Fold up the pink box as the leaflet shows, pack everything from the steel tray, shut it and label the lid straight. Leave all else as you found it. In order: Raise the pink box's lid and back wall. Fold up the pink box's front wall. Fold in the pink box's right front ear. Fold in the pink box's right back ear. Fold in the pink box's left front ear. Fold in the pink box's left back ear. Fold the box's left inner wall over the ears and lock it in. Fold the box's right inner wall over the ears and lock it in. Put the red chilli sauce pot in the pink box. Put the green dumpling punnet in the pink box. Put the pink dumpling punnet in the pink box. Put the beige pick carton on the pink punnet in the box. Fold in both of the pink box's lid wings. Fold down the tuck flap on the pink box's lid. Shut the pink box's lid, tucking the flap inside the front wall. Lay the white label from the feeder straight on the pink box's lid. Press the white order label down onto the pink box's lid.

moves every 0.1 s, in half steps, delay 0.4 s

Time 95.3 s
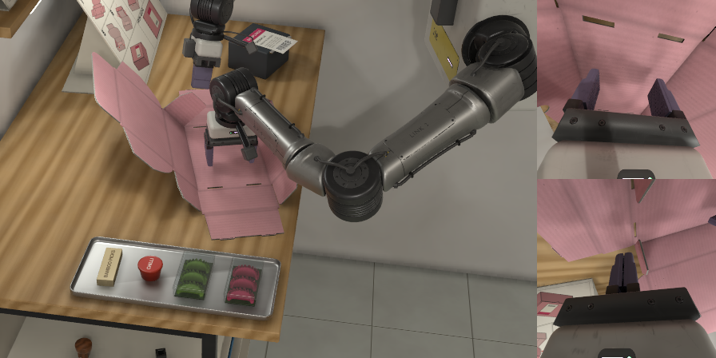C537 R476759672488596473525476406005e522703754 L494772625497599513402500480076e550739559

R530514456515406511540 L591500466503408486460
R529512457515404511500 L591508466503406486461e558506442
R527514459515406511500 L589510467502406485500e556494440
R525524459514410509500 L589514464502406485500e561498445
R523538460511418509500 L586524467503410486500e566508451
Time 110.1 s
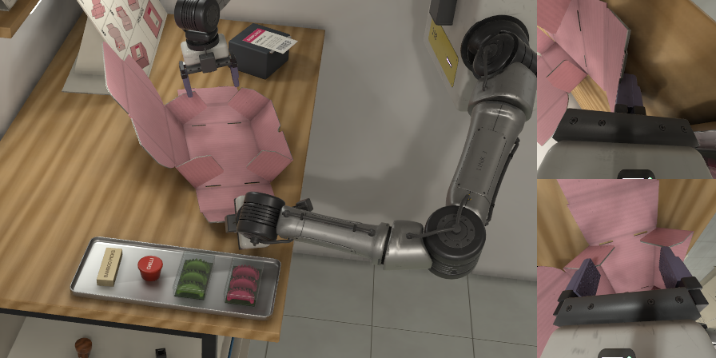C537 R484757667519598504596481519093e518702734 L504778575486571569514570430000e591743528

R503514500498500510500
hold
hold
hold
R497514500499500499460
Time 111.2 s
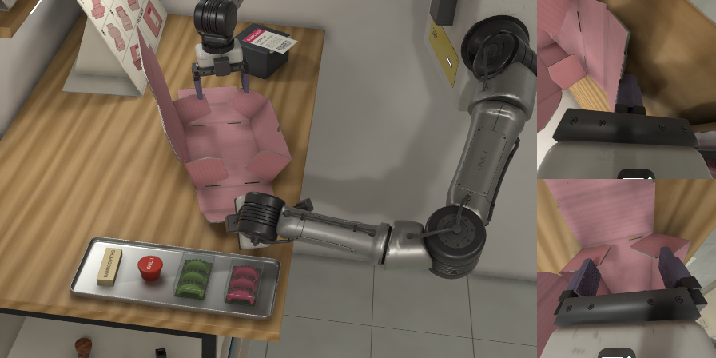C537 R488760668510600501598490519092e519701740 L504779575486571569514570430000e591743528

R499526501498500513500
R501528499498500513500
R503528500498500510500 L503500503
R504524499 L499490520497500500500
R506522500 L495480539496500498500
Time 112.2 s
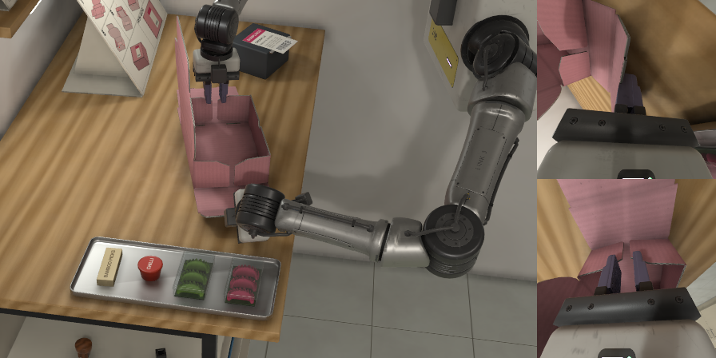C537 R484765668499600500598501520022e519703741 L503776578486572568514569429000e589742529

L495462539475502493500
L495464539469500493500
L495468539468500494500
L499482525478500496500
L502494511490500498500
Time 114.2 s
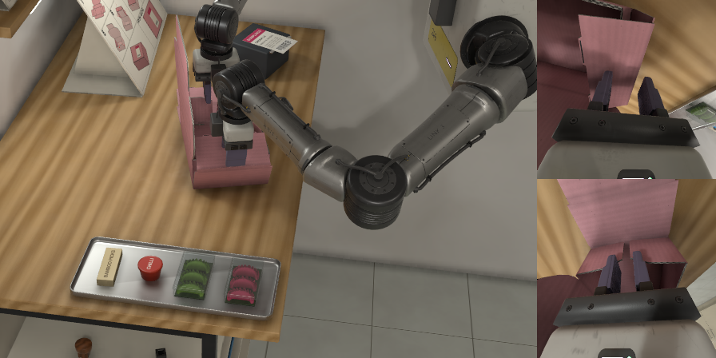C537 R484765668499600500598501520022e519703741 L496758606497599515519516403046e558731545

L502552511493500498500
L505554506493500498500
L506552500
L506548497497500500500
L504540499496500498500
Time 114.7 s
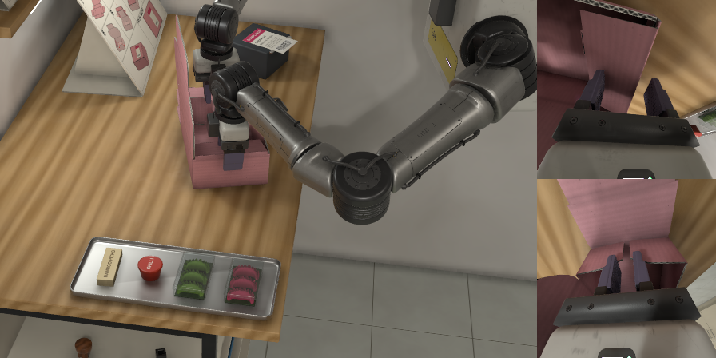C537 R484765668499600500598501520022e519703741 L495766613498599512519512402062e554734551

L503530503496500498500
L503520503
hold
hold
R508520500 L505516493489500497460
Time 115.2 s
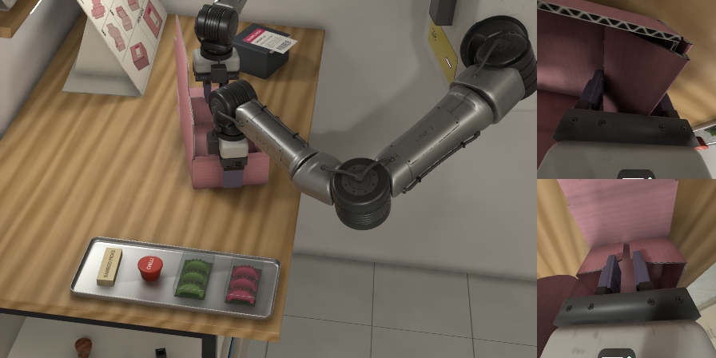C537 R484765668499600500598501520022e519703741 L495776614499600508519508402063e554739553

L506512489479500495460
R508518500 L506508486473500495460
L508504485473500495500
R508516500 L508502485473500495462e483478511
L506498483473500495500e480468510
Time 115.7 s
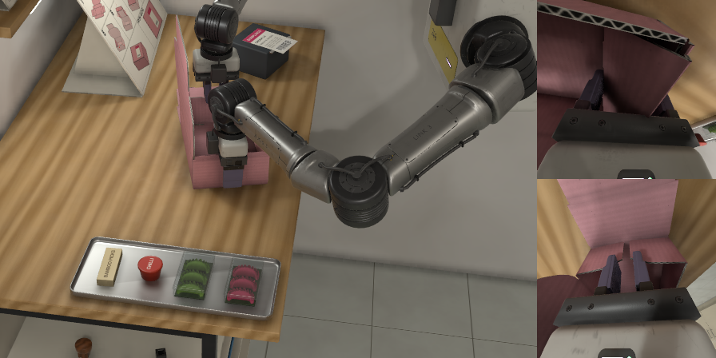C537 R484765668499600500598501520022e519703741 L495777613500600502519502402063e553739555

L507494478473500495500e478460509
R509516498 L507492478473500495500e478458509
Re500500500 L506496483480498496500e485474508
Le494488503
L505508493
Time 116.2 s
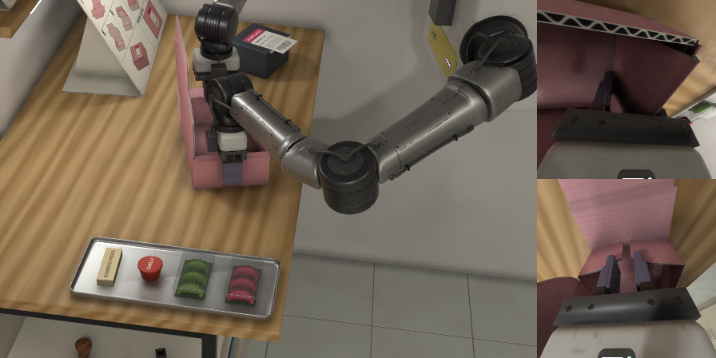C537 R484765669499600500598501520024e519703741 L495777611504598482518481403039e548734558

L505514493e497490500
L503518494e497494503
L503518497
L503520497
L503526497
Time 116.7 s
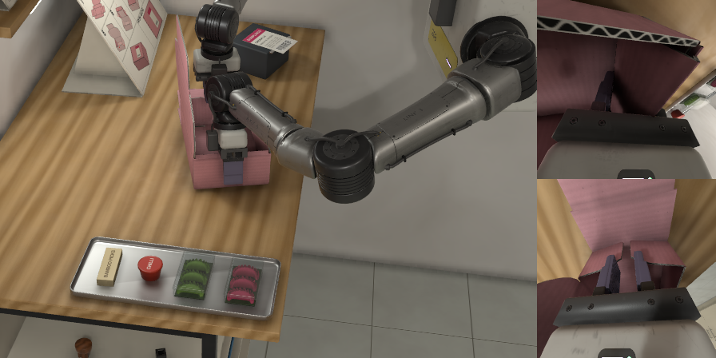C537 R485765668499600500598501520025e519702741 L496776609506596471518471406037e546728559

L503528497
hold
hold
L503526500
hold
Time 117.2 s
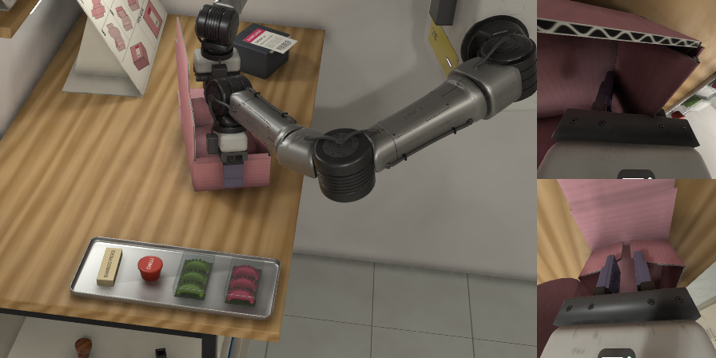C537 R485765668499600500598501520025e519702741 L496778608506595471518470406036e546728559

hold
hold
hold
hold
L503516503499500499517
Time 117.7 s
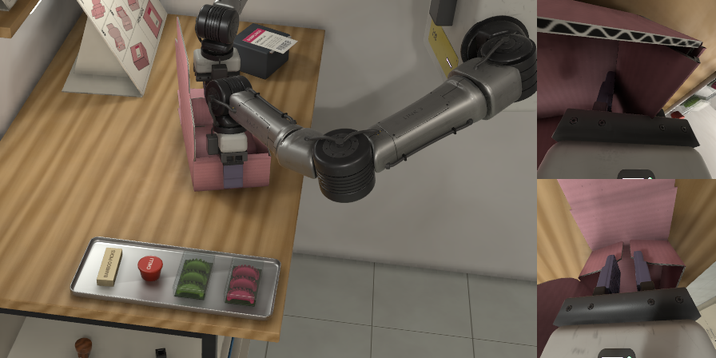C537 R485765668499600500598501520025e519702741 L496778608506595470518470406034e546728559

L503506503
L503496503
L503488503e494480500
L503488503
R506514500 L503494500500500500500
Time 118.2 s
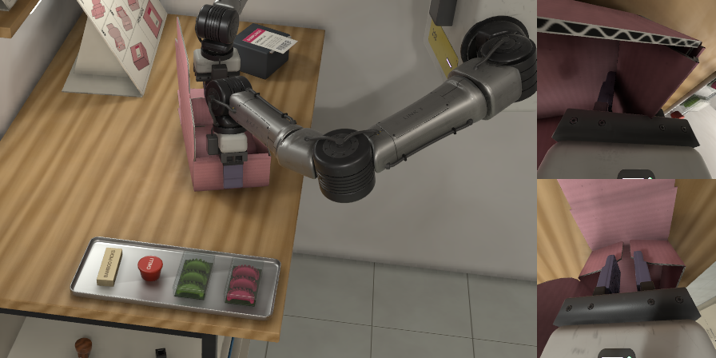C537 R485765668499600500598501520025e519702741 L496778608506595470518470406033e546728559

L503502503511500503500
L501502507524500505500
L501502510529500506500
L499502511531500504500
L499502511532500506500
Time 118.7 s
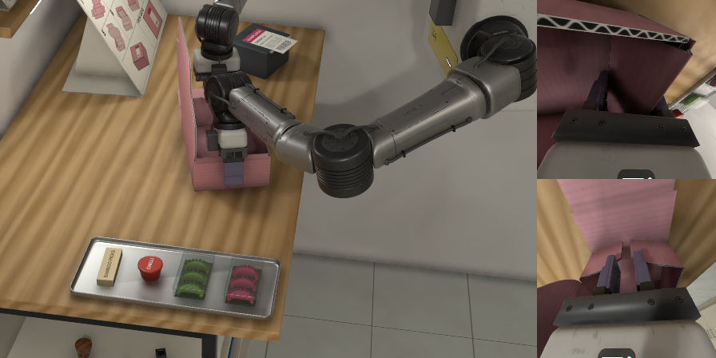C537 R485765668499600500598501520024e519702741 L496776609505596471518471406051e545725559

L499502511531500507500
L501506510524500505500
L501510507515500502500
L503516506
L501522504500500500500
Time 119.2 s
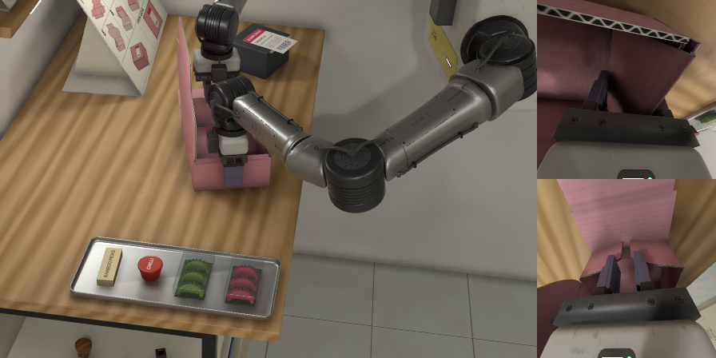C537 R485765668499600500598501520024e519702741 L495776612500600498519498402051e550729553

L503524503
hold
L503520500500500500497
L503520500500500500496
L503520500500500500509
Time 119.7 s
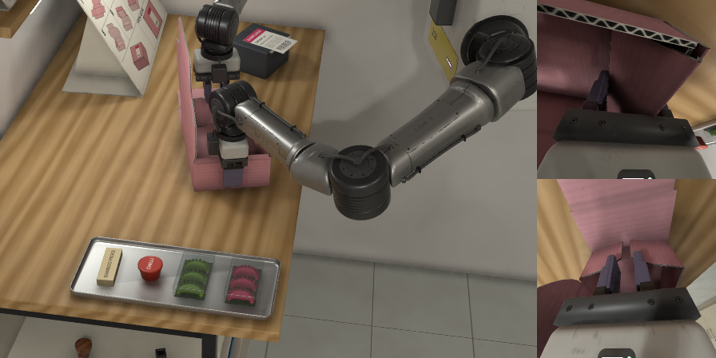C537 R485765668499600500598501520024e519702741 L495777614499600507519507402051e553731551

hold
L503518503503500500500
hold
hold
hold
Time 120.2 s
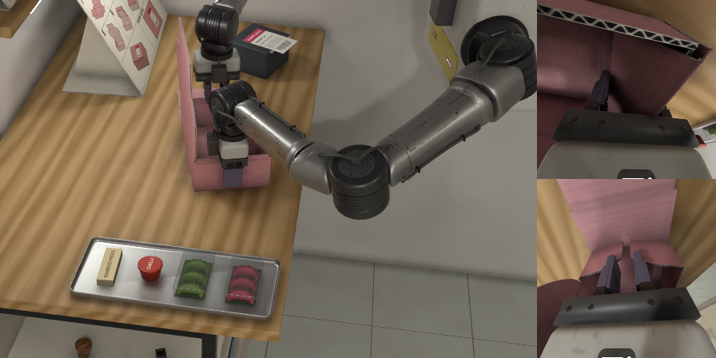C537 R485765668499600500598501520024e519702741 L495777613499600505519505402047e552731552

L503516494490500498490
L505512490480500496490
L505508487476500495470
L506504486476500495500
L506500486473500495500
L505496490473500495500e481478518
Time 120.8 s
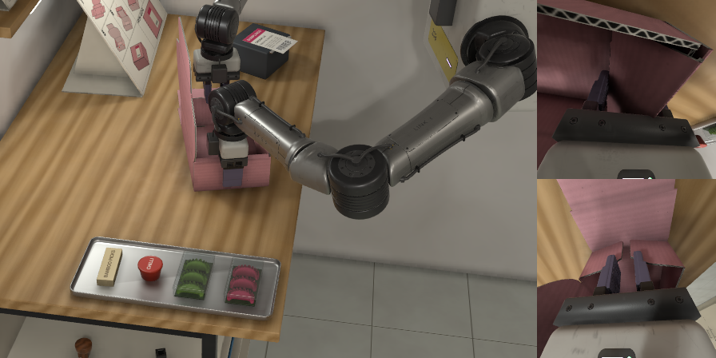C537 R485765668499600500598501520024e519702741 L495777613499600503519503402050e552731552

L503494494473500495500
L503494494473500495500
L504498496480500496500
hold
L504510502493500498490
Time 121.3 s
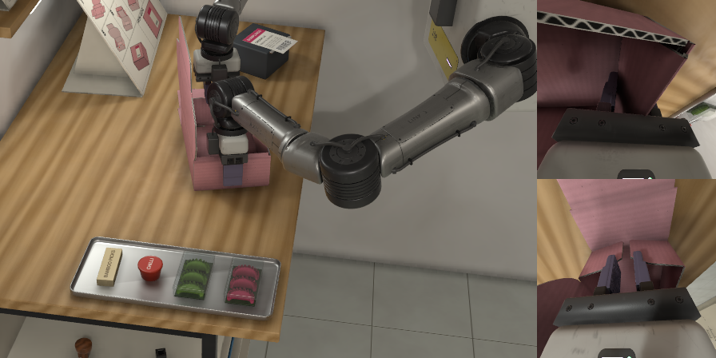C537 R485765668499600500598501520023e519702741 L496777609503598482519481404027e548727556

L503516503
L504520504
L503522506
L503526506
L504532507
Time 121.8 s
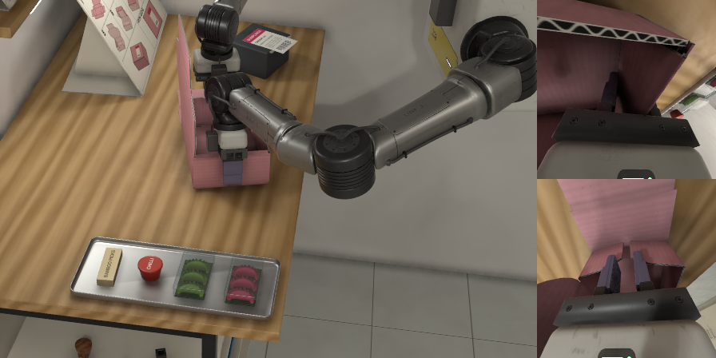C537 R485765668499600500598501520023e519702741 L496776608505596471518471406026e546725558

hold
L504532507
hold
hold
hold
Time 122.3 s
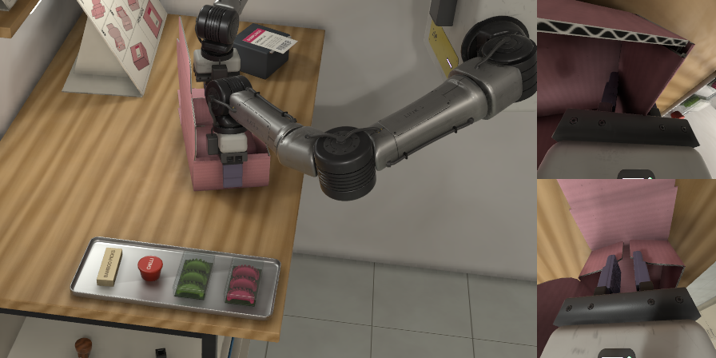C537 R485765668499600500598501520023e519702741 L496777607505596471518471406026e546726558

hold
hold
hold
hold
L502522509497500500525
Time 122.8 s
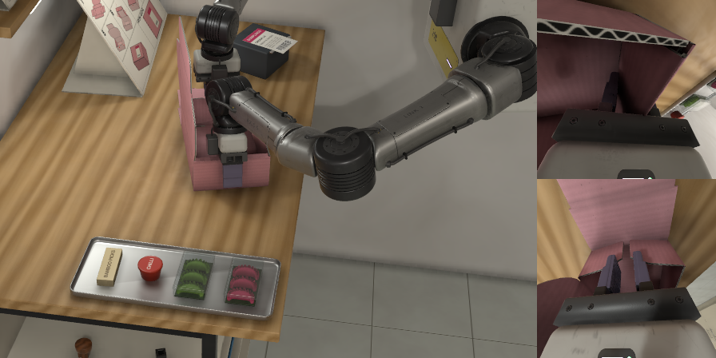C537 R485765668499600500598501520023e519702741 L496777607505596471518470406025e546726558

L502512509
L502502509
L502492509496500498500
L502490509
L503496503500500500500
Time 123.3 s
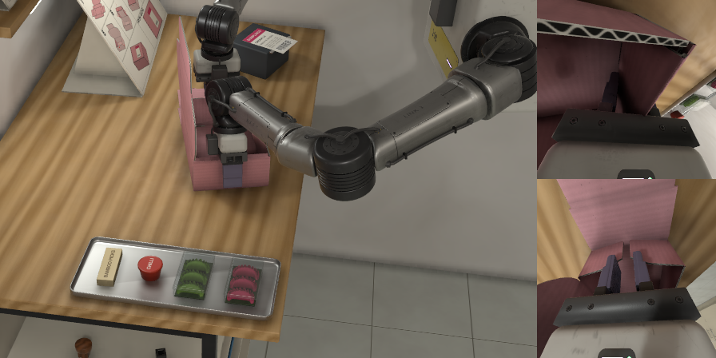C537 R485765668499600500598501520023e519702741 L496777607505596471518470406025e546726558

L501502501511498503500
L501502507522498504500
L501502510529500506500
L499502511531500507500
L501502510531500507500
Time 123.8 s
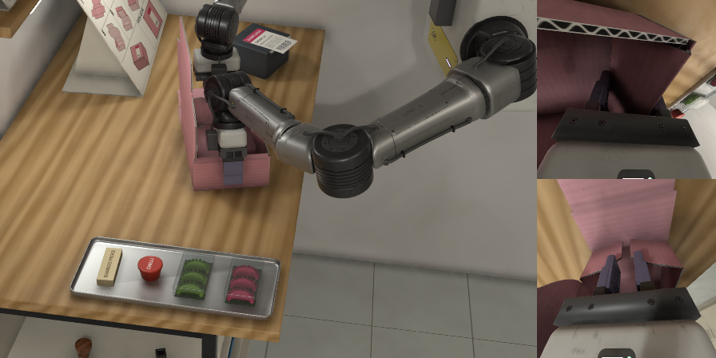C537 R485765669499600500598501520024e519702741 L496776609506595471518470406050e545726559

L501502513529500506500
L501506510522500504500
L501512507515500502500
L501518504
L501522504
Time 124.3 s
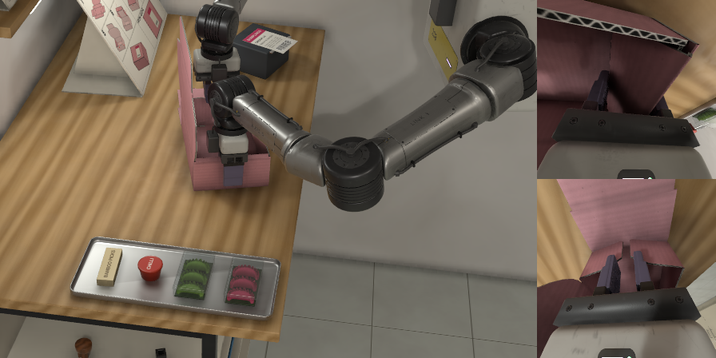C537 R485765668499600500598501520024e519702741 L495776611501600495519495402050e550729553

L503522503
hold
hold
hold
hold
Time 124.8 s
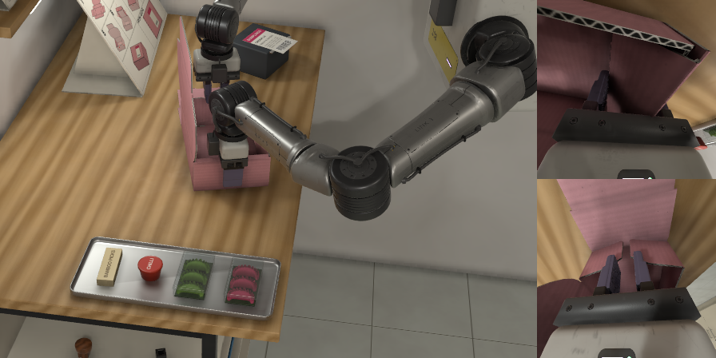C537 R485765668499600500598501520024e519702741 L495777613499600507519507402050e553731551

L503514494490500498490
L505512487479500495490e484488515
L505508487473500495468e482484516
L506504486473500495500e482484516
L505500487473500495500
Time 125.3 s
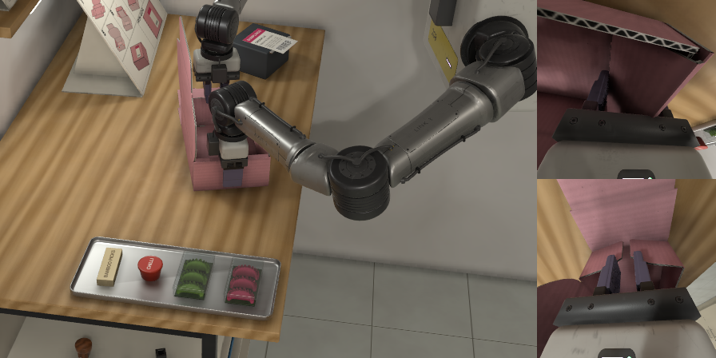C537 R485765668499600500598501520024e519702741 L495777614499600507519507402050e552731551

L506496486473500495500
L506492486473500495500
L505492485476500495500
L503494489483500496500
L502500496
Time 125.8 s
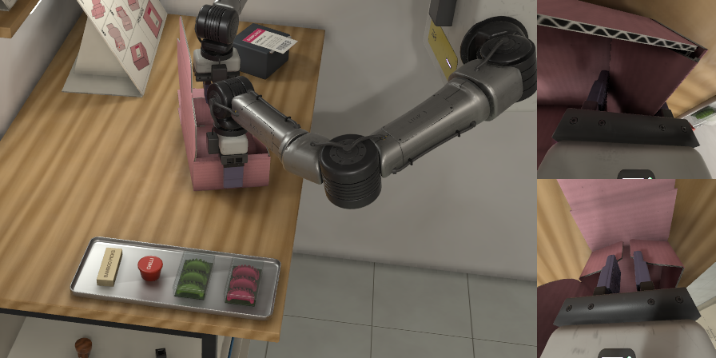C537 R485765668499600500598501520024e519702741 L495777611503599486519485403050e548728555

L501508504
L501518507
L502524509
L504524507
L504530507496500498490
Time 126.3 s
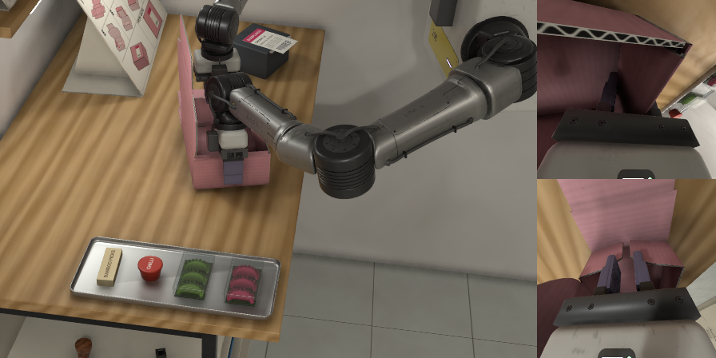C537 R485765668499600500598501520023e519702741 L496775607506595470518470406026e545725558

L504536507
hold
hold
hold
hold
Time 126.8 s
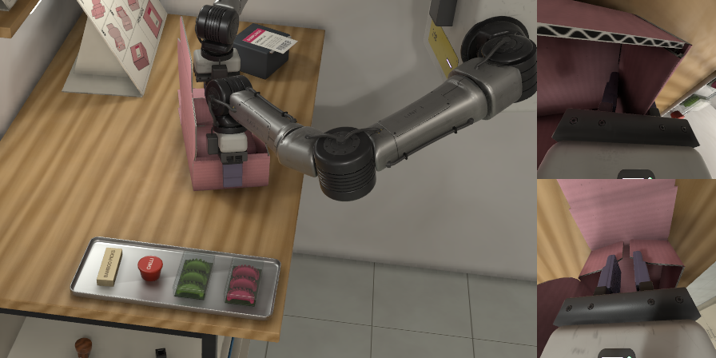C537 R485765668499600500598501520023e519702741 L496777607505596471518471406025e546726558

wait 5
L504534507496500498510
L504536504
L504536502
hold
L504530496
L504530496497500497490
